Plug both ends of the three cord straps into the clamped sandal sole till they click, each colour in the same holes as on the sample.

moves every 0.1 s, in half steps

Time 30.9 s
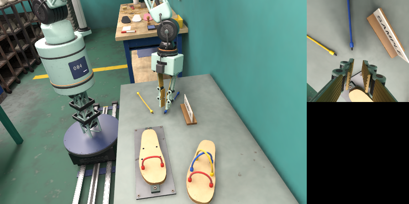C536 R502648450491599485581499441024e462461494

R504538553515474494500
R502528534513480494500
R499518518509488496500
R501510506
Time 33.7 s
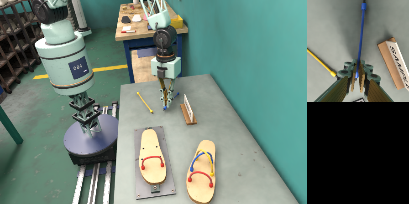C536 R505655463498600496587500450006e464464494

R489424474521522489500
R487428464526524484500
R484432453527524482500
R480442439527522477500
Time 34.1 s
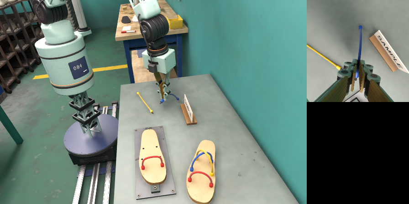C536 R502640456508599511577500436006e449454485

R474452431526520475500
R472466421526518475500
R470476417525518473500
R469490415525516472500
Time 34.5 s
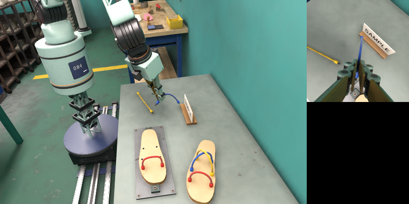C536 R496632443524594524569501428006e432454468

R467496414522516471500
R467504414522516471500
R467504414522514471500
R467506414521514469500
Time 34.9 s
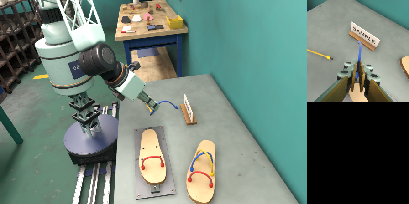C536 R489631425544582535561501421006e417464448

R467506416520514467500
R466506419520514465500
R466508419520512465500
R466510419520512465500
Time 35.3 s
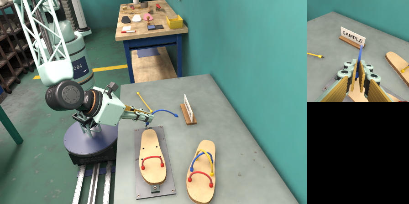C536 R482632408564565542554501416006e402481430

R468512418520510465500
R468516418518510466500
R469522420518512466500
R471532430517512464500
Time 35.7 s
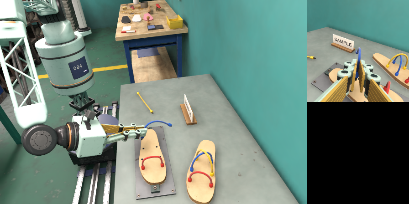C536 R476635390578543546550501413006e389506416

R476540436515512465500
R481550452516510467500
R488558473515510469500
R495552489511510475500
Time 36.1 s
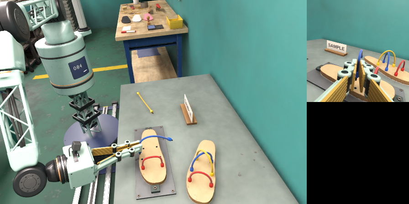C536 R471645378588517545546501411006e382536409

R499536498506508484500
R501520502504504494500
hold
hold
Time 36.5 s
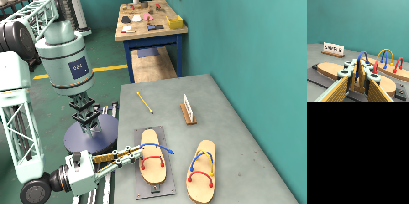C536 R471650377590508543543501410006e381546408

hold
hold
hold
hold
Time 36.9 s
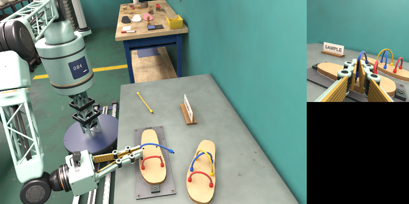C536 R471650377590509543543501410006e381546408

hold
hold
hold
hold
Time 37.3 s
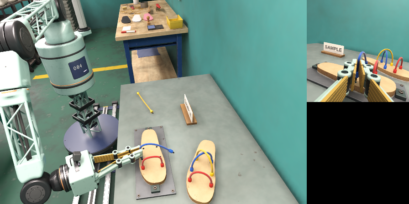C536 R471650377590509543543501410006e381546408

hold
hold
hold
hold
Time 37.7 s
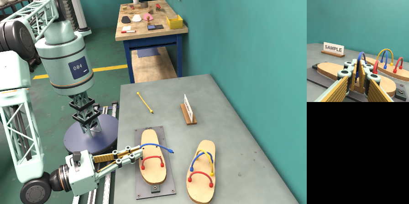C536 R471650377590509543543501410006e381546408

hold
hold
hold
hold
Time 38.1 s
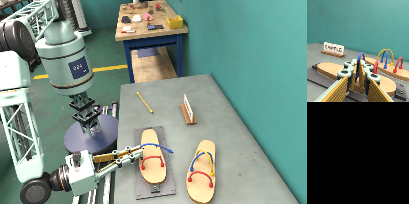C536 R471650377590509543543501410006e381546408

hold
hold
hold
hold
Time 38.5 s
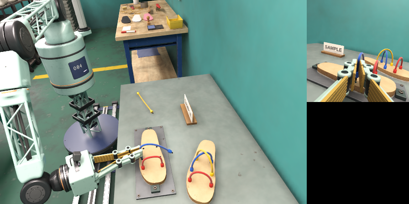C536 R471650377590509543543501410006e381546408

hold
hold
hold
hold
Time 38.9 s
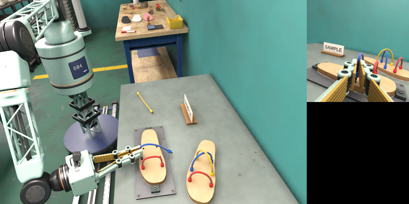C536 R471650377590509543543501410006e381546408

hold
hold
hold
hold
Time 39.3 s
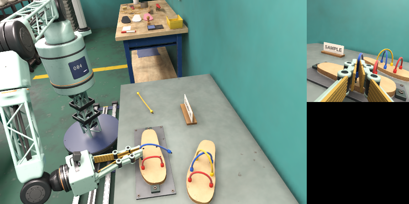C536 R471650377590509543543501410006e381546408

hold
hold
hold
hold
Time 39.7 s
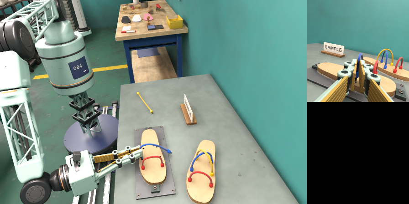C536 R471650377590509543543501410006e381546408

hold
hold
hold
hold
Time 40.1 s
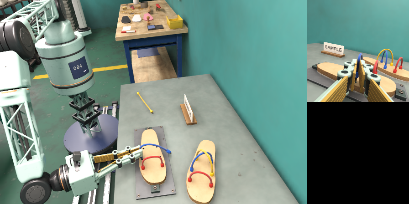C536 R471650377590509543543501410006e381546408

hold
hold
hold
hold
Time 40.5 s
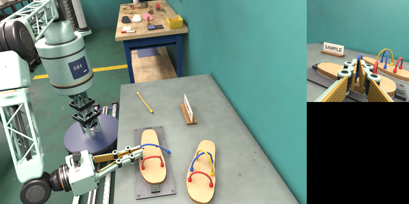C536 R471650377590509543543501410006e381546408

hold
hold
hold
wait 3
R498504501
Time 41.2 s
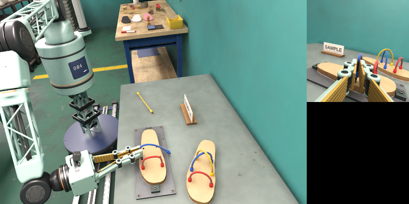C536 R471650377590509543543501410006e381546408

R498508501497500499500
R500510500
R500510500
R500512500
